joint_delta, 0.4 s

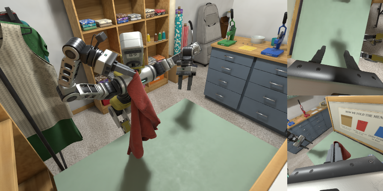R joints 145 54 -91 68 -49 82 -18, 453 -266 1265, 60 65 -46, 75 -66 4, 2. L joints 132 52 -96 114 -61 73 -29, 394 110 1010, 31 -42 -85, -94 1 -34, 60. Torso joints 224. Base. Camera 895 -536 1523, -67 47 -57, 61 79 -7

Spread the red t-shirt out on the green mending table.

R526456491505501403571498 L500499500499501501500500
